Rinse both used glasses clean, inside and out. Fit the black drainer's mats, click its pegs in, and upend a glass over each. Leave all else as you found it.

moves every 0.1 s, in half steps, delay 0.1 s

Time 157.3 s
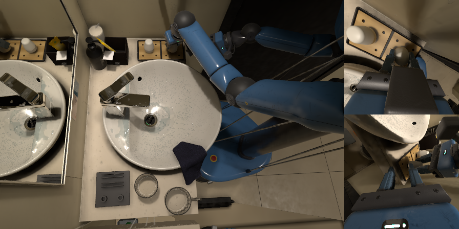C571 R545710393419559496442420515038e667658372 L520715406490595528592499538038e569655322

hold
hold
hold
hold
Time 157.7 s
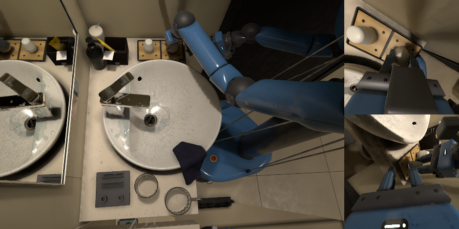C571 R545710393419559496442420515038e667658372 L520715406490595528592499538038e569655322

hold
hold
hold
L500500500
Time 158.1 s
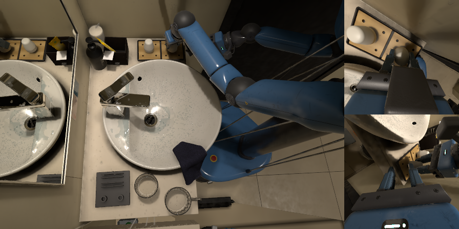C571 R545710393419559496442420515038e667658372 L519715406490595528592499538038e569655322

L500502500
L500504500
L501504498
L501502498
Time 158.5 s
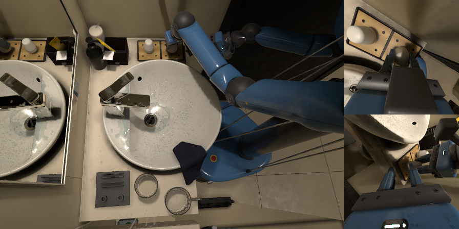C571 R545710393419559496442420515038e667658372 L519716406489595529592499538038e569655322

hold
hold
hold
hold
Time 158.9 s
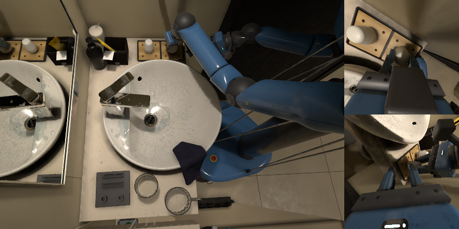C571 R545710393419559496442420515038e667658372 L519716406488595529592500538038e569655322

hold
hold
hold
hold
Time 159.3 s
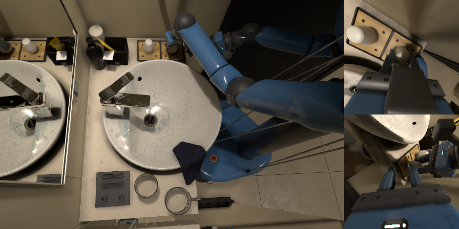C571 R545710393419559496442420515038e667658372 L519716406488595529592500538038e569655322

hold
L501500498500500500515
hold
L500498500
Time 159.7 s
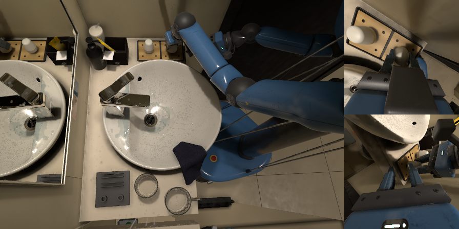C571 R545710393419559496442420515038e667658372 L519717406488595529592500538038e569655322

hold
hold
hold
L501490498
